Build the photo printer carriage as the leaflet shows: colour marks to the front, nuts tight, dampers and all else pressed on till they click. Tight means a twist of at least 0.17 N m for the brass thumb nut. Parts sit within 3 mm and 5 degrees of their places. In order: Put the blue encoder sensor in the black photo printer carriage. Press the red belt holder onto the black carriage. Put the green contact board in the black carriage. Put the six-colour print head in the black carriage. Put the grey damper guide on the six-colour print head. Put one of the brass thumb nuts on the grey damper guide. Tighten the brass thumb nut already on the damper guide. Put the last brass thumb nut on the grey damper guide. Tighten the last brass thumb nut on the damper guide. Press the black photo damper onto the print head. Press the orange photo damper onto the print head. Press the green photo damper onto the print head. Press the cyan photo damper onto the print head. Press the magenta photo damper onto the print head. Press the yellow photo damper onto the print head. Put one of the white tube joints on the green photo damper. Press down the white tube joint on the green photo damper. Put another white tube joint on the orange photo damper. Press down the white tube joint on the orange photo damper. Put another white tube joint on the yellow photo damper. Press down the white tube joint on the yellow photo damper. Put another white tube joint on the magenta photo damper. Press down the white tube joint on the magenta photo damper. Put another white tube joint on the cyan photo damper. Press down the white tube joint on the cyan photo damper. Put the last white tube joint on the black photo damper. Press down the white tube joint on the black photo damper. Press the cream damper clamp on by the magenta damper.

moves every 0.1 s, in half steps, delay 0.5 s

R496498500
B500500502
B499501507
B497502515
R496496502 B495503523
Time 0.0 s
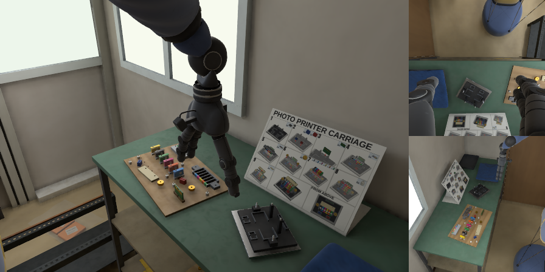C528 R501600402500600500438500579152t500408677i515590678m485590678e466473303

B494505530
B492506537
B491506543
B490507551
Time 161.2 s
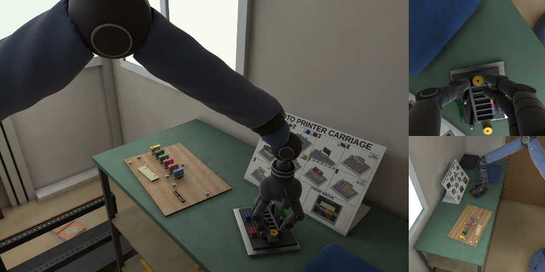C528 R550660417500600500400500499027t500474677i515524678m485524678e463511374

R494504500500390500500
R496510500500390502500
R496512498502388502500
R496512498502396500500e504524554
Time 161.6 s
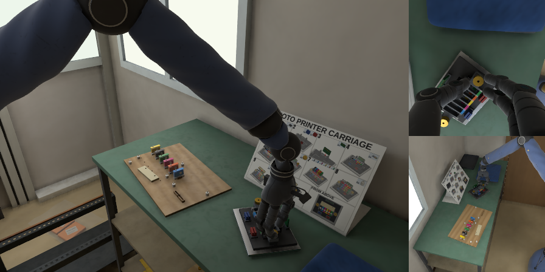C528 R550661418500600500434500424027t500474677i515524678m485524678e459505387

R494506498502438500500
R496498498500478500500
hold
hold
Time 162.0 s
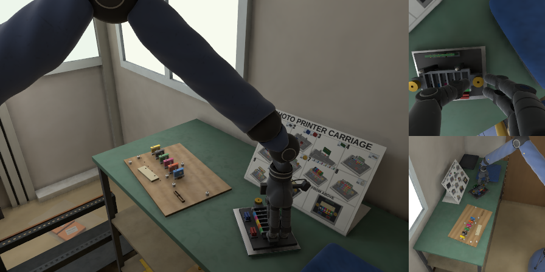C528 R549662418500600499513499401027t500475677i515524678m485524678e457503402

R498498502
hold
Rt500509500i500492500m500492500
R500498502t500502500i500499500m500498500
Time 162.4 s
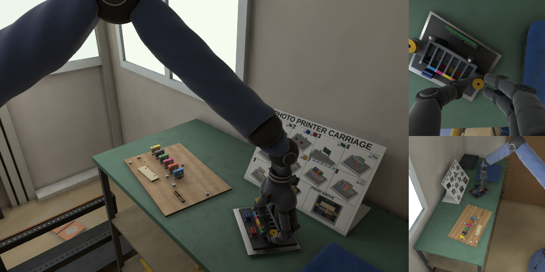C528 R549664418500600500559500419027t500475677i515524678m485524678e456505410

R502498502502514500500t500509497i500493498m500493498
R500498502502536500500t500505500i500495500m500498500
R500496502500562498500t500504501i500497501m500500501
R500496502500590498500t500499501i500502501
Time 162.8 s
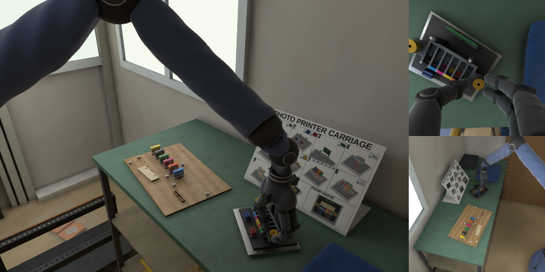C528 R549664418500600500559500419026t500475677i515524678m485523678e456505410

R500496502500606500500t500507496i500496498m500492497
R500496500500610500500t500515492i500489495m500485494
R500496500498610500500t500520490i500484493m500481492e522528441
R500494500498610498500m500483493
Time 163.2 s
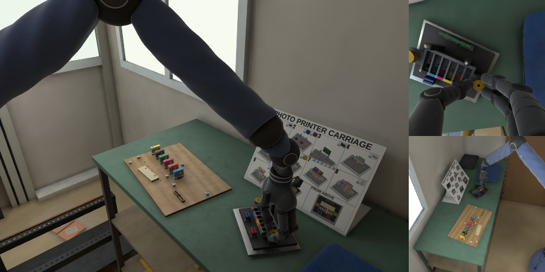C528 R549664418500600500543501410014t500482676i515517678m485520678e457505407

R498494502500610498500i500485494m500482493
R498494502500610500500t500518492
R498494502500610500500
R496492502498608500500
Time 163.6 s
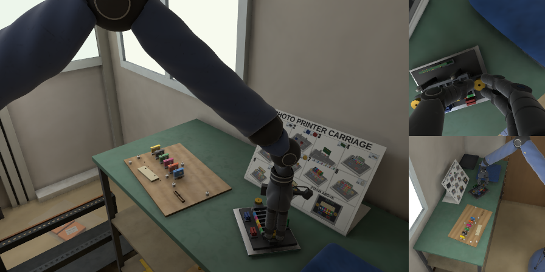C528 R550664418500600501465501406012t500484675i515517677m485519678e459506394

R496492504500610500500
R496492504500610500500
R496492504500610500500
R496492506500610500500
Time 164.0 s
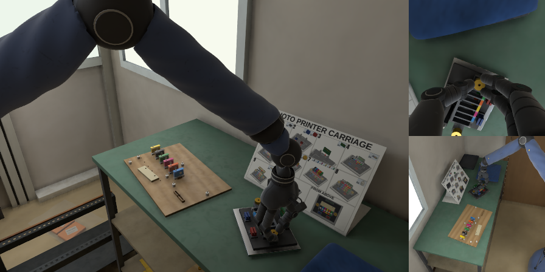C528 R551665417500600501407500463011t500484675i515516677m485518678e462510380

R496492508500610498500
R496492508500610498500t500519491m500485494e521562469
R496492508502608500500e521564473
R498494508502606500500e519562479
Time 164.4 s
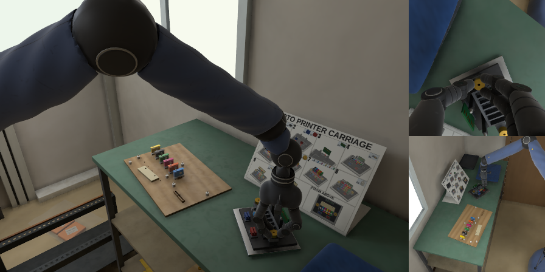C528 R550665416500600500411500545010t500484675i515516677m485517678e465517367

R498494510500604500500e518562487
R498492510500604500500e516560486
R498494510502604498500e514556488
R498498508502602498500t500518492i500491497m500492497e514556492
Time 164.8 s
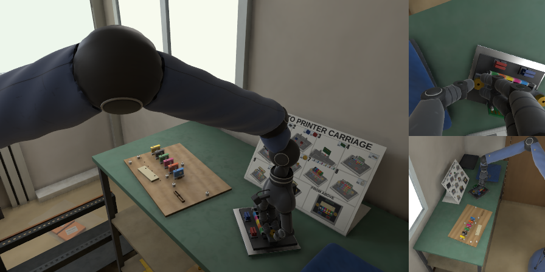C528 R550665416500600500474500597010t500483676i515515677m485516677e468527356

R496502508500600500500t500511495i500493497m500492496
R498502508500600500500
R496502510502600498500t500512495i500491497m500491496
R496502510502600498500
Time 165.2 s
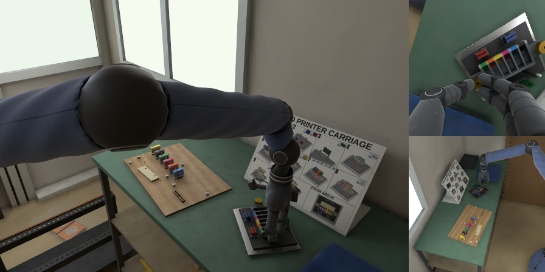C528 R549664416500600500551500586000t500489673i515511675m485511676e471539349

R498502510502598498500
R498502510500570498500t500510495i500492497m500491496
R498502510500530500500t500509495i500493496m500492496
R498502508502504500500t500508496i500493497m500493497
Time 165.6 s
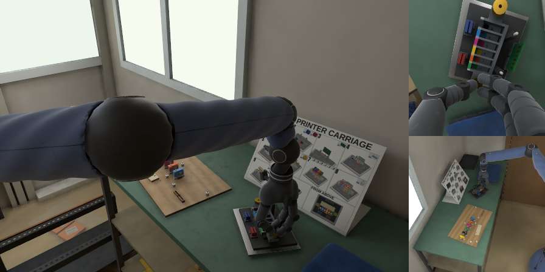C528 R549664417500600500597501526000t500490673i515511675m485511676e472548345

Ri500494497
Ri500493497
Rt500505497i500496498m500495497
Rt500495501i500503501m500503500
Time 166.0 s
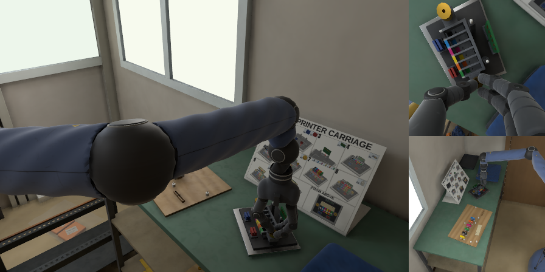C528 R549664417500600499594500466000t500491673i515511676m485512676e473556343

Rt500486503i500510502m500510502
Rt500484504i500512502m500511502
Rt500482505i500509502m500510502
Rt500491502m500505501
Rt500498500m500501500
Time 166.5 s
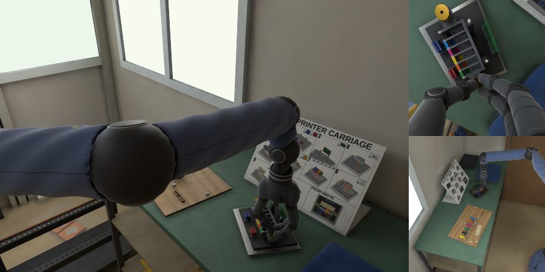C528 R549664417499600500594501466000t500491673i515512676m485513676e473557342

Rt500501500
R498490502500484500500t500502500
R498484502500460500500
R498482500500434500500
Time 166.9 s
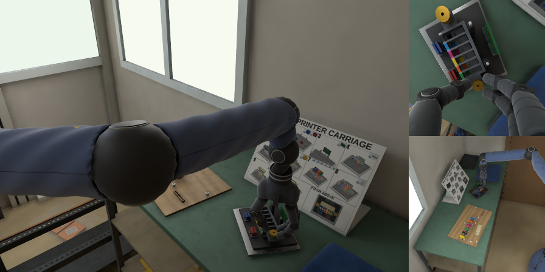C528 R549665418499600500594501466025t500476676i515522678m485523678e473557343

R496484498500412500500
R498486498500402500500
R498492498500400500500
R498496498500400500500
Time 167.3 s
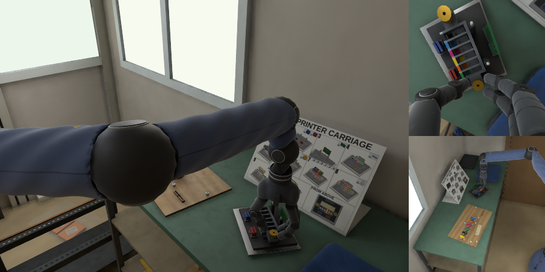C528 R549664418499600500596501471028t500474677i515523678m485524678e473556343

R498498498500398500500
R498498498500400500500
R498498498500398500500
R498496500500394500500
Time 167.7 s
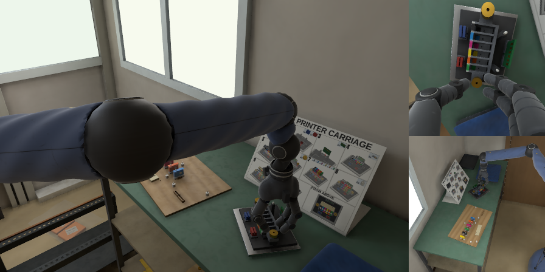C528 R549661417500600500595500532027t500474677i515523678m485524678e472547345

R500496502500394500500
R500496500500394500500
R500496500500394500500
R500496500500390500500
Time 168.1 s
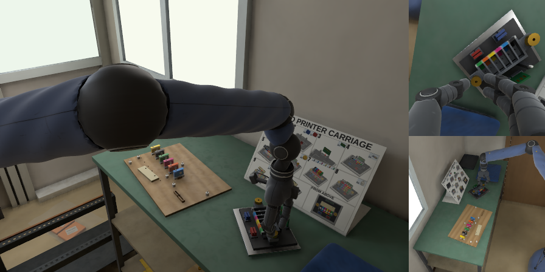C528 R550661417500600500546500589027t500475677i515523678m485524678e470537349

R498498502500388500500e495472550
R498498502500390500500
R498498502502390500500
R498496502502390500500
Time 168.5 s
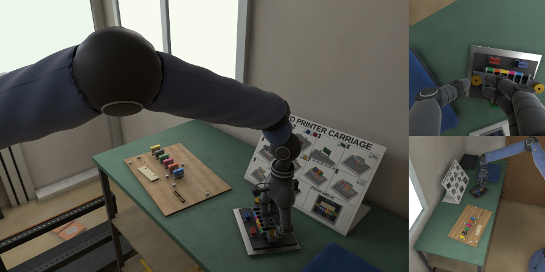C528 R550661417500600500468500595027t500475677i515523678m485524678e468527356

R496496502500388500500
R496496502500390500500
R496498502500390500500
R496498502502390500500
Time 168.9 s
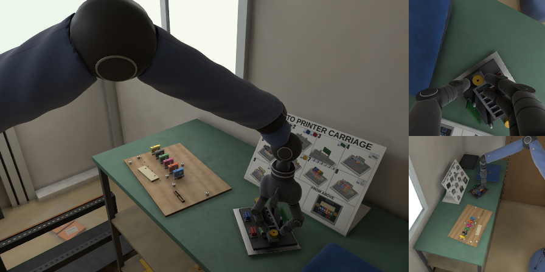C528 R550661417500600500408500539027t500475677i515523678m485524678e465517366

R496496500502390500500
R494496500502390500500
R494504500500390500500e498506564
R494510500500390500500
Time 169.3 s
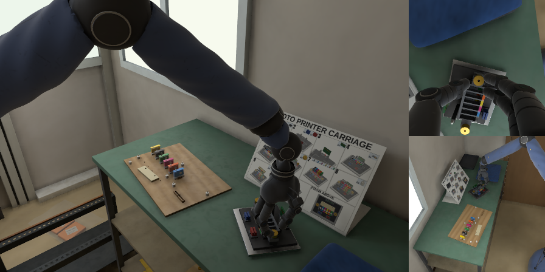C528 R550661418500600500410499457027t500475677i515523678m485524678e462509379

R496512500502390500500
R496512500502394500500
R496506498500432500500
R496500498500476500500
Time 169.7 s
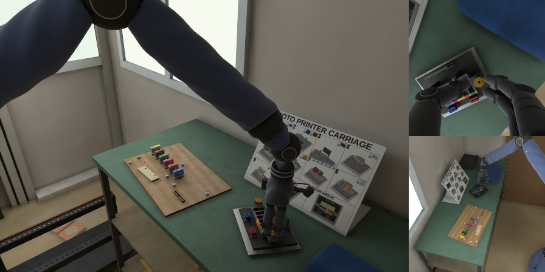C528 R550661418500600500472500404027t500475677i515523678m485524678e458504393

hold
hold
hold
hold
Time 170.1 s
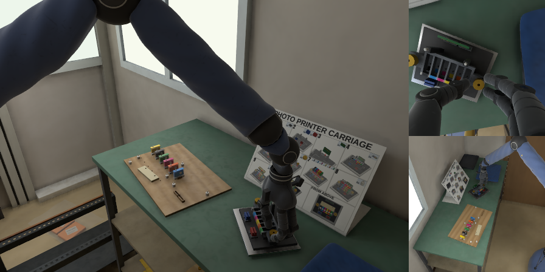C528 R550664418500600500552500415027t500475677i515524678m485524678e457505407

hold
hold
hold
Rt500508500i500495500m500493500
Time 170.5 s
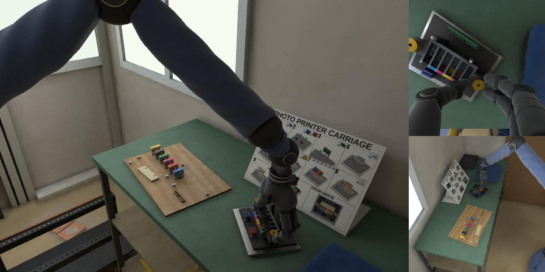C528 R549664418500600500561500421027t500475677i515524678m485524678e456505409

Rt500510500m500490500
Rt500505500i500494500m500495500
R498496500t500501500i500494500m500501500
Rt500502499i500499499m500498499
Rt500510497i500495498m500492498
Rt500516494i500490496m500486496
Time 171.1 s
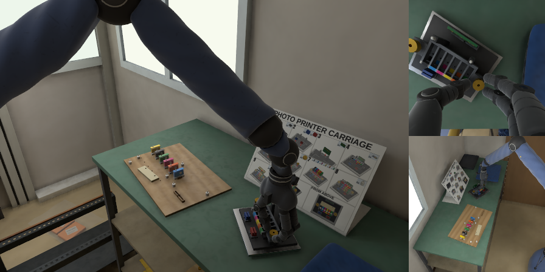C528 R549664418500600500561500421020t500479677i515521678m485521678e456505409

Rt500517493i500489496m500486495
R498496498500510500500i500489496
R498494500500532500500i500490496
R500494500500560500500t500515494
R500494500500588498500t500516493e520514445
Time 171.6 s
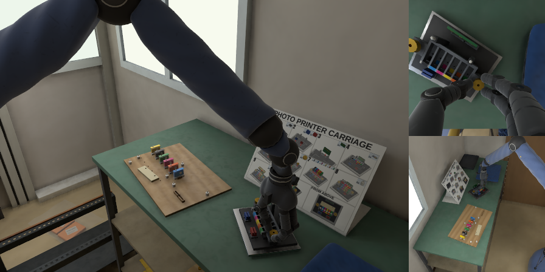C528 R549664418500600500561500421014t500482677i515517678m485519678e456505409

R500494500500606498500t500517493i500489496m500486495
R500494500500612498500t500519491i500487495m500484494
R500494500500612500500t500520491
R500494500500610500500
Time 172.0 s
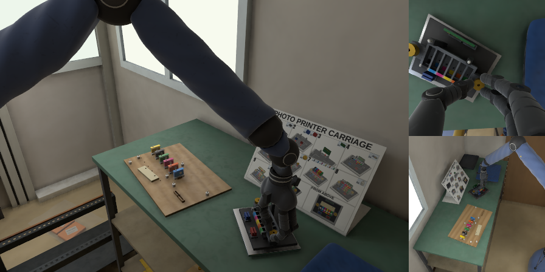C528 R549664418500600500552500415011t500483676i515516678m485517678e457505407

R498494500498610500500t500519491
R498492500498612498500
R498492502500612498500e524544447
R498492502500612500500e524550447
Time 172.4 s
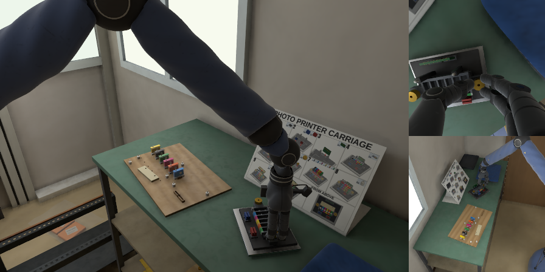C528 R550664418500600500480500402011t500483676i515516678m485517678e459506393

R498492502500612500500
R496492502500610500500
R496492504500610498500
R496492504500610498500
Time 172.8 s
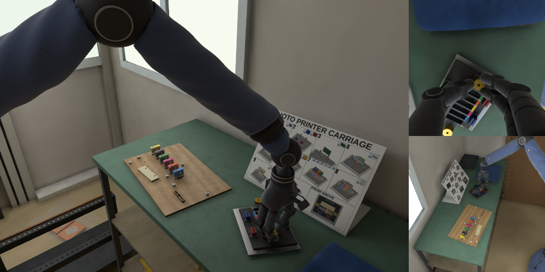C528 R551665417500600500413500450010t500484676i515516678m485517678e462510380

R496492506500610500500t500518492m500485494
R498492506500608500500
R498492508500606500500
R496492508500604500500
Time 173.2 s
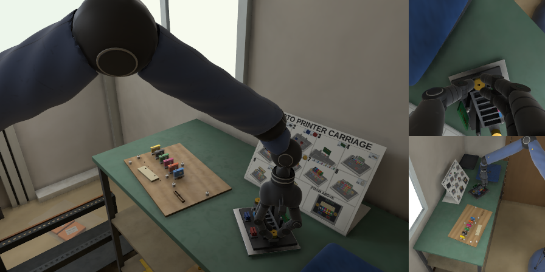C528 R551665416500600501405500532010t500484676i515516678m485517678e466519366

R498492508500604498500
R498490508502604498500t500518492i500489495m500487495
R498490508502602498500t500517492
R498492508500600500500m500488495
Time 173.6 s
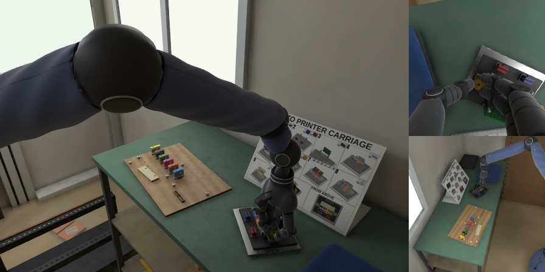C528 R550665416500600500461500592010t500484676i515516678m485517678e468528355

R498492508500600500500i500490496
R498500508500600498500t500510496i500494498m500492497
R498500506500602498500i500494498m500492497
R498500506502600498500t500507497m500491496
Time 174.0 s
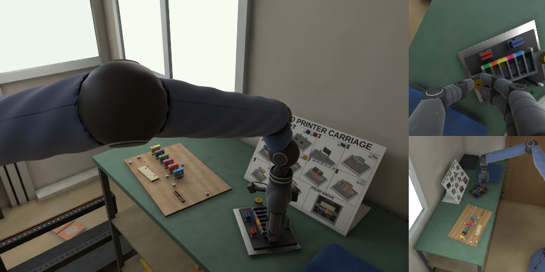C528 R549665416500600500538500592010t500483677i515515678m485516678e470539348

R498500506502598498500m500492497
R498500506500582498500t500506498i500495498m500493497
R498500506500544500500t500505498i500496498
R498500504500514500500m500494497
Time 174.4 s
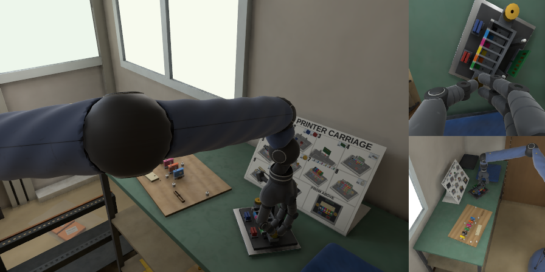C528 R549664417500600500592500540000t500491673i515512676m485513677e472548345

Rt500504498i500497498
Rt500504499m500494498
Rt500503499i500497499m500494498
Rt500496501i500502500m500500499
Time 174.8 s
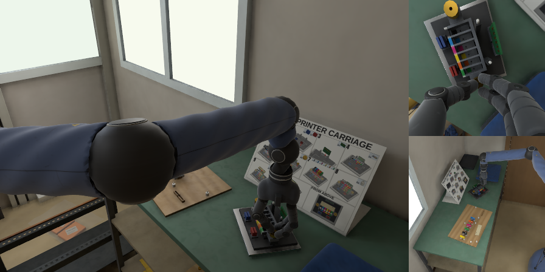C528 R549664417500600500596500471000t500491673i515512676m485513677e473556342

R498502504500498498500t500487502i500509501m500507500
Rt500484503i500512502m500510501
Rt500482505
Rt500489503
Rt500497500
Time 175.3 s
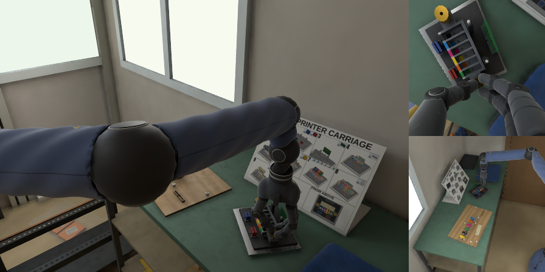C528 R549664417499600500594501465000t500491673i515512676m485514677e473557342

hold
R498492500500492500500t500502499
R498486500500472500500t500501500e499460524
R496484500500454500500e495424536
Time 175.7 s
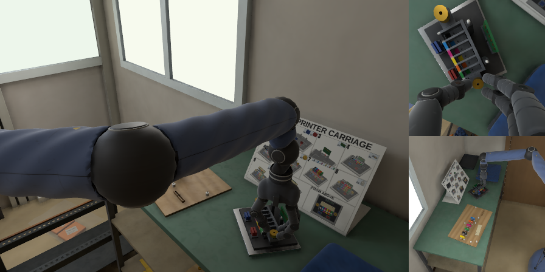C528 R549664417500600500594500465023t500477676i515522678m485522677e473557342

R496484500500444500500e493432534
R496488500500442500500e497460530
R498490498500440500500
R498492498500426500500
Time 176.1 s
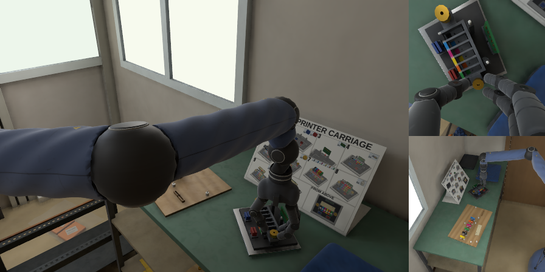C528 R549664417500600500595500468027t500474676i515524678m485523678e473557342

R498494498500408502500
R498496498500398500500
R498498498500396500500
R498496498500396500500
